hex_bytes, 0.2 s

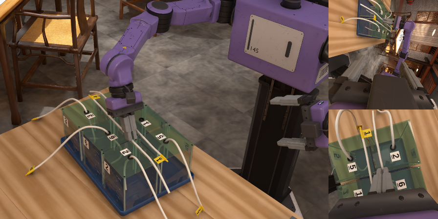R -58 805 980, 21 92 -33, -84 0 -54, 5. L 309 612 818, -65 44 62, -27 -89 36, 94. Camera 966, 3 59 81, 100 -5 0

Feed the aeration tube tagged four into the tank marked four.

800800800800800800FA8800800800800800800000
